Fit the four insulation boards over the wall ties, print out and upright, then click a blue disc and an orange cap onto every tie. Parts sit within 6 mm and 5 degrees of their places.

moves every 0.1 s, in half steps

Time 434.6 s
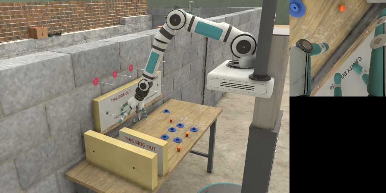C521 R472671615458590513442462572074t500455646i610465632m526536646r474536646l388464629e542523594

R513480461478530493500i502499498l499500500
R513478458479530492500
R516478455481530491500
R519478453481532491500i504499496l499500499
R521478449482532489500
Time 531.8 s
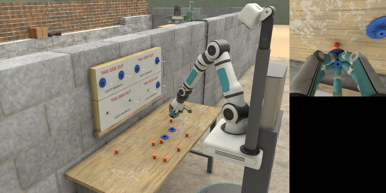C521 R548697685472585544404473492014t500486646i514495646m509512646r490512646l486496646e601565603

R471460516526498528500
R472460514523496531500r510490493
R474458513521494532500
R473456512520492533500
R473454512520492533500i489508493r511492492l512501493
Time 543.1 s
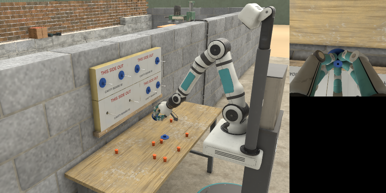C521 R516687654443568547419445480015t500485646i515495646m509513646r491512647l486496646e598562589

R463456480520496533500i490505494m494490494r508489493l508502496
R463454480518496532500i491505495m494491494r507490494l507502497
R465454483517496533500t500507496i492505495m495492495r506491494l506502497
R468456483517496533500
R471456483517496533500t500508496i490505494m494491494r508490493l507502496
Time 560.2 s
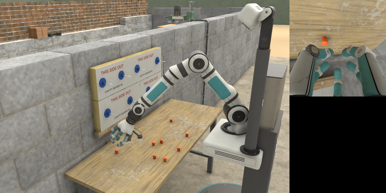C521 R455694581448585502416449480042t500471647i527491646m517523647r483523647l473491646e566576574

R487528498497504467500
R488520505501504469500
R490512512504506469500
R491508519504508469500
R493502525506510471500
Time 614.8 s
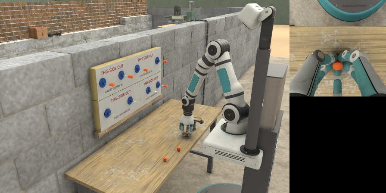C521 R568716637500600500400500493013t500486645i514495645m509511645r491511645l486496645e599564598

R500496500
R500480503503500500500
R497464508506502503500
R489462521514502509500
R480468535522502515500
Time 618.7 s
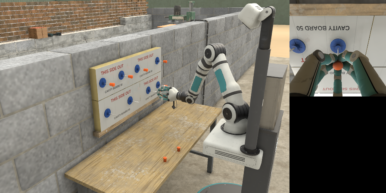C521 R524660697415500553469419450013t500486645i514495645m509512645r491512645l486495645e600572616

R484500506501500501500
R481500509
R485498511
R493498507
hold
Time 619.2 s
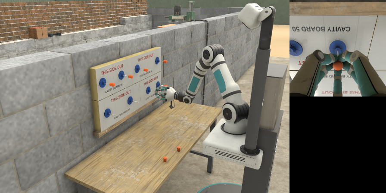C521 R520660699415500553469419450013t500486645i514495645m509511645r491512645l486495645e598574618

hold
hold
R491498505t500511494i481507488m490486489r513486488l517505489
R481498512t500517489i473510479m485479481r518479480l525508481
R477498513m484479481r518478480l526508481
R475498514t500517489i473510479
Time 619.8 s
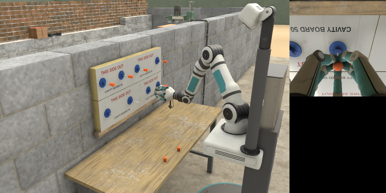C521 R518660700415500553469419450011t500487644i513495644m508511644r492511644l487497644e597575618

R475498514t500517488i474510480r516478481
hold
hold
R486498508t500509495i486505492m492489492r509488492l514504492
R493498504t500500501i500500501m500499500r501500500l501500500
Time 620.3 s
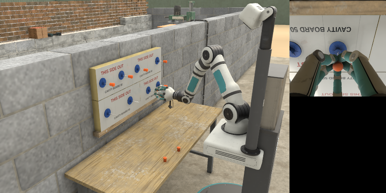C521 R518660700415500553469419450011t500487644i512494644m508511644r491511644l487497644e597575618

R500498500m501500500r500501500l499500500
R506498495t500500499i500500499m500501500
R515498489t500500499i500500499m500500499r500500499l500500499
R526498481t500499499i501500499m500500499r500500499l500500499
R535502468496502496500t500495499i505499499m503503499r498503499l497499499
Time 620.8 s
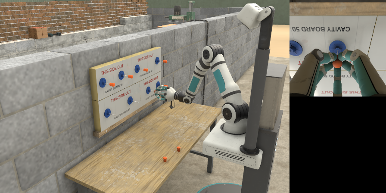C521 R521660698415500553469419450019t500483645i515493645m510514644r489515645l482495645e598574618

R543510455491504490500t500490500i510498500m506508501r495508500l492497500
R534520445485506481500t500488501i512497501m507510502r494510501l489495501
R521532440481508474500t500491502i509498502r495508502l491496502
R513538434479508471500m502504501
R512542430477506469500i502500501r499501501
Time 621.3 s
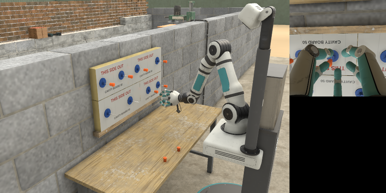C521 R528669682421526556449421465041t500471646i526491646m517523646r483523646l473491646e603565604

R509544427477504469500m500501501
R505546425476504468500
R501546421476502468500
R499544416476500468500
R501544415476498468500
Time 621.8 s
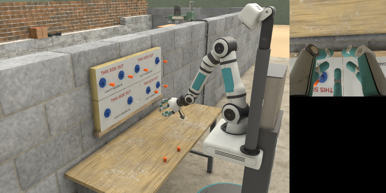C521 R529682661435559549427434483042t500471646i527491646m517524647r483524647l472491646e605560590

R502542414476496468500
R507540410477496469500
R511538406477496469500
R518536405476496468500
R523532403477496466500
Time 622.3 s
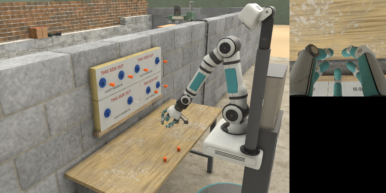C521 R533693636455583532411455492042t500471646i527491646m517524647r483524647l472491646e608558581

R526528403479496468500
R527526402477496469500
R529522398476496468500
R529516398477496466500
R531510401477496466500
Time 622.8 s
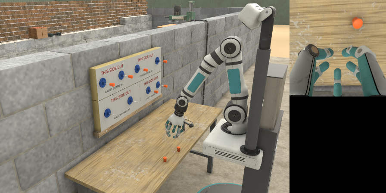C521 R542699608482597513402482495042t500471646i527491646m517524647r483524647l472491646e609557576

R534508407477496469500
R529512422481496474500
R522514442485496481500
R511510468491496490500
hold
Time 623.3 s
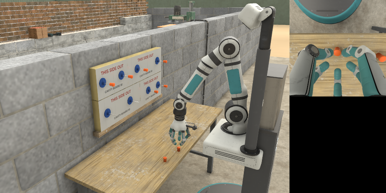C521 R548702592500600500400500493042t500471646i527491646m517524647r483524647l472491646e606558575

hold
hold
hold
hold
R503500503
hold
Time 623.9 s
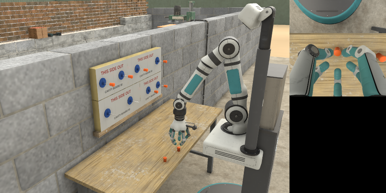C521 R548702592499600500400499493042t500471646i527491646m517524647r483524647l472491646e606558575

hold
hold
R501520501t500503500i497501500m498497500r502497500l502501500
R501540501500502500500t500506500i494502500m496494500r504494500l506502500
R501544501t500509500i491503500m494492500r506492500l509503500
R501538501500500500500t500511500i490504500m493490500r507491500l511503500
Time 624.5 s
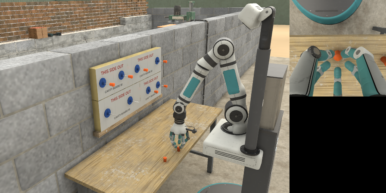C521 R548709593500600500400500494031t500476646i522493647m514519647r486519647l477493646e599559577

R501534501t500511500i489504500m493491500r507491500l511503500
R500532500t500502499i496501498m497496498r503496498l503501498
R500520500t500504497i492502496m495493495r505493495l507502496
Rt500507495i489503493m493490492r507490492l510503493
R503498500i490504494
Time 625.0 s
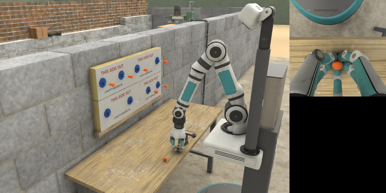C521 R548716593500600500400500493013t500484645i514495645m508511645r491512645l486495645e591562579

hold
hold
R501496501
R498480504m495492495r507491494l509503495
R494464508501500504500i491504494
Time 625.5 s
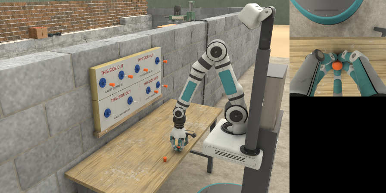C521 R548714593500600500400500493013t500485645i513495645m507511645r491511645l486495644e593561579

R478460520506500516500
R460466534509498524500
R447470543511498530500
R444472548513500535500
R446470547515500535500
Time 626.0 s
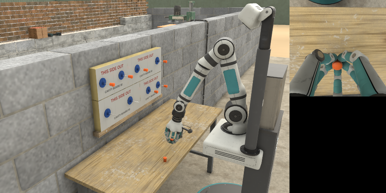C521 R536705602478597508403478492013t500485645i513495644m507511645r492511645l486495644e601559578

R447468549517500533500
R447466549517500533500
R450464549517500536500
R451462547518502535500
R454460548520502533500
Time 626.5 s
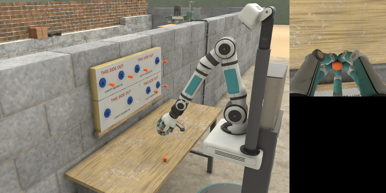C521 R521696615449583522414451486013t500485645i513495644m507511645r492511645l486495644e603558578

R458458549520502533500
R461456546520502533500
R463456542520502531500
R467456541521504529500
R470456538523504531500
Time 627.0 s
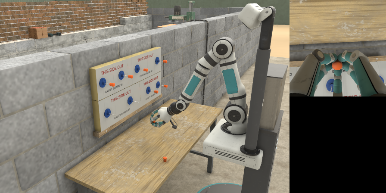C521 R509684627429560537430432477013t500485645i513495644m507511645r492511645l486495644e601559581

R471454537521502532500t500507496i491505495r506491494l510504495
R473454536521502532500
R474452534523502531500
R476454533523504531500
R476454530523504531500
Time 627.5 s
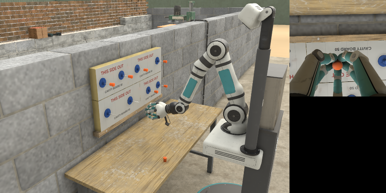C521 R501671637417530548451421464013t500485645i513495645m508511645r492512645l486496645e594562585

R476454530523504531500
R477456532521504529500
R473466533516502523500
R470474530513502518500
R481486518
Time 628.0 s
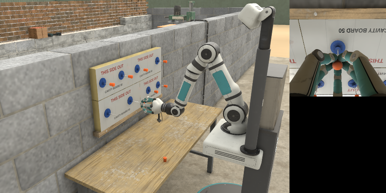C521 R493660645415502553468419451013t500485645i513495645m508511645r492512645l486496645e584567591

hold
hold
hold
hold
hold
R493496504
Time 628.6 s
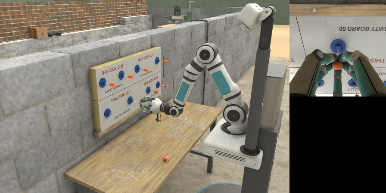C521 R492660646415500553468419450013t500485645i513495645m508511645r492512645l486496645e584568591

R485496508500500503500
R483496511
R484498512i490505494m496492495l510503494
R491498508
hold
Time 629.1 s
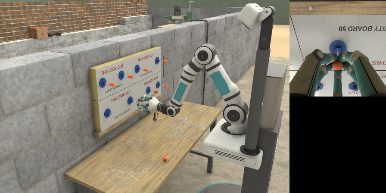C521 R488660648415499553469419450013t500485645i513495645m508511645r492512645l486496644e581569593

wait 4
R503496497
hold
R503498500
hold
hold
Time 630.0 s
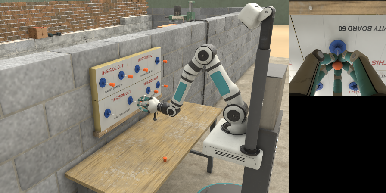C521 R488660648415499553469419450013t500485645i513495645m508511645r492512645l486496644e582569592

R493498507t500512493i483508488m490486490r511485489l518505488
R482498513t500518488i475511480m485479482r516478481l526508480
R478498515t500519488i474511479m485478481r516477480
R477496516i475510481
R477496516i475508482m484478480r516477480l525508482
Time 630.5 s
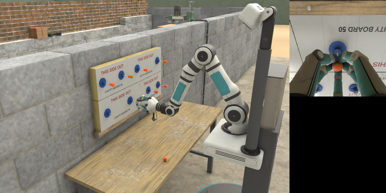C521 R486660649415500553469419450011t500486644i512496643m507510644r493511644l487496643e580570593

hold
hold
R488496511t500509495i487505492m492488492r508487492l514504492
R494496505t500499500i500501500m500499500r499499500l501500500
R501496501i501500500m501500500r499500500l500500499
R509496498l500500499
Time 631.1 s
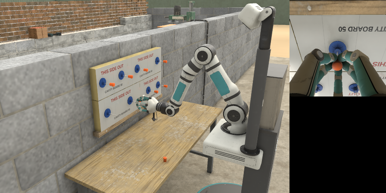C521 R487660649415500553469419450014t500484645i514494644m508512645r492513645l485495644e581570593

R519496491t500500499i500500499m500500499r500500499l500500499
R530498483499498499500t500500499i500500499m500501499r499500499l500500499
R540504469495498494500t500496499i503499499m502504499r497504499l496499500
R546512458491496490500t500491500i509498500m507509500r493508500l491497501
R535522452482494484500t500489502i511497502m508510502r492510501l489497502
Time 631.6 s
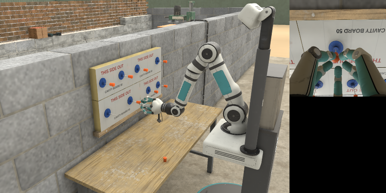C521 R495662642414507551466418454029t500477645i520493644m512518645r488518645l479493645e586566590

R526532449476492476500r494507502
R524536446474492472500l496499501
R522538444474492472500i503500501
R522538442473492470500i502500501
R522538442474492469500
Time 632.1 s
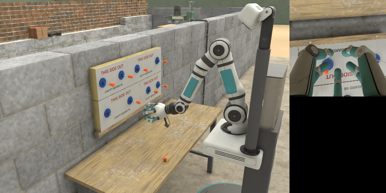C521 R500673626417540540447420470041t500472646i527491646m517523646r483523646l473491646e597560581

R520536439474494469500
R518534437474494469500
R518532434474492469500
R520532430476492468500
R522532429477492466500
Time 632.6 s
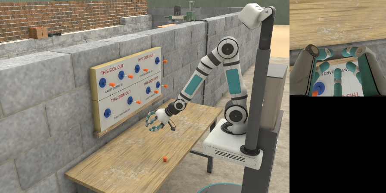C521 R506684607431569523427433483041t500471646i527491647m517523646r483523646l473491646e605558576

R524532429480492467500
R529532430482494465500
R530530429482496462500
R529528428485498463500
R530526426486498464500
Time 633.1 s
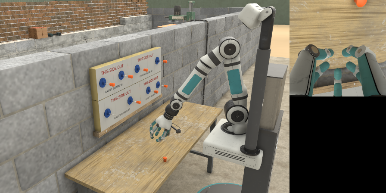C521 R514693588457590508410458489041t500471646i527491647m517523646r483523646l473491646e605558573

R530524429487500463500
R530522432489502461500
R530520432490502460500
R528520433492502461500
R527522443494502467500
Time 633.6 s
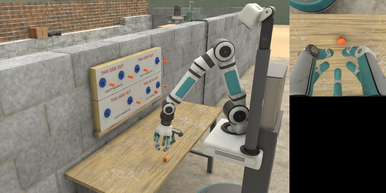C521 R523699570491600501401491493041t500471646i527491647m517523646r483523646l473491646e597560570

R520524457497500476500
R511516476496500487500
R505504493
hold
hold
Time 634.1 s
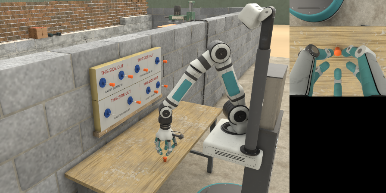C521 R525702566500600500400500493041t500471646i527491647m517523646r483523646l473491646e591562569

hold
hold
hold
R500500500
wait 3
R501518501t500502500i497501500m499498500r501498500l502501500
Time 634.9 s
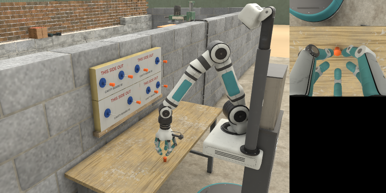C521 R525702566499600500400499493041t500472646i527491647m517523646r483523646l473491646e591562569

R503540503501500499500t500506500i493502500m497495500r503495500l506502500
R503546503t500509500i490503500m495492500r505492500l509503500
R501540501t500511500i489504500m493491500r507491500l511503500
R503534500t500511500i489504499m493491500r507491500l511503500
R503532500t500504500i494502499m497496500r503496500l505501500
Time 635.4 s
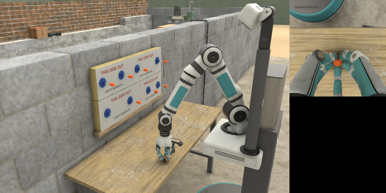C521 R525713566500600500400500493019t500484647i516495647m510514647r490515647l484495647e582566568

R503518500i498500499l501500499
Rt500503497i494502496m497495496r503495496l505502496
Rt500506496i490503494m494492494r506491494l510503494
Rt500508495i487504492m492489492r508489492l513504492
Ri488504493m493491493l512504493
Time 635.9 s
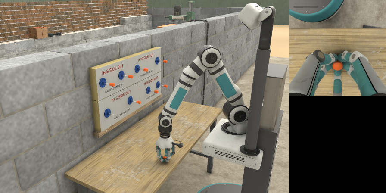C521 R525715566500600500400500493013t500486645i513496645m509511645r491512645l486495645e580567568

R500496500t500506497m493492494l511505494
R499480501500500503500r507491494
R493462504500500508500
R478458509498498518500
R464466514496496528500
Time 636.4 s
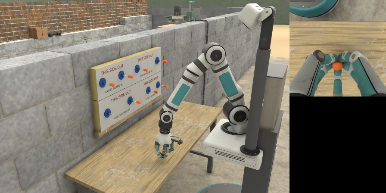C521 R521709567491600499401491492013t500486645i513496645m509511645r491512645l486495645e585564569

R454472518497496535500
R449472522500496538500
R449470522504496540500
R449468525505498541500
R449464525507500540500
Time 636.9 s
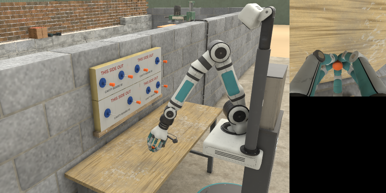C521 R506701573457590500410457489013t500486645i513496645m509511645r491512645l486495645e592561571

R448464526510500537500
R447462525512500537500
R448462526515504537500
R449460527517506536500
R449458527521506535500
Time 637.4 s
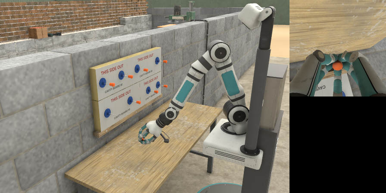C521 R491690580430570512429432483013t500486645i513496645m509511645r491512645l486495645e592561571

R449456525523506534500i488503494m493493495l511506493
R452454522524508532500
R454454523523508531500
R455454522524510529500
R457452521524510529500
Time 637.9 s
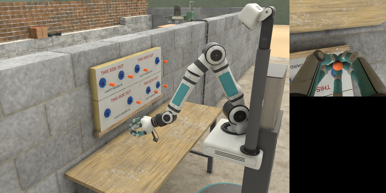C521 R477677586415544531448420471013t500486645i513496646m509511645r492512646l486495645e586564569

R460452518526510528500
R463452515526512528500
R465454515526514528500
R467454517527514527500
R465456515526514525500
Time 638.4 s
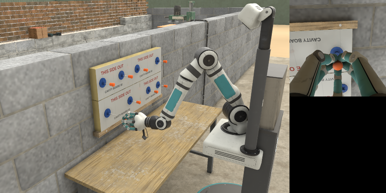C521 R466664591413513548464418456013t500486645i513496646m509511645r492512646l486495645e576569566

R465464518522512521500
R467474520516508515500
R480486513508504509500i488504493m492494495r506490494l512505493
R494494505
hold
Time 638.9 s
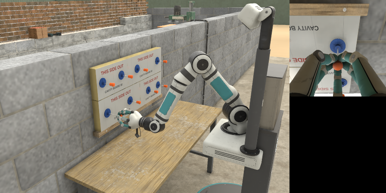C521 R460660595415500553469419450013t500487645i513496646m508512645r491512646l486495645e569574566

hold
hold
hold
R494498505
R487500509500502500500
R484500512
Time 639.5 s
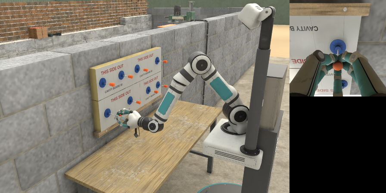C521 R458660596415500553469419450013t500487645i513496646m508512645r491512646l486495645e568575566

R485498511
R491496508
Ri487503492r507490493
R503498500
hold
hold
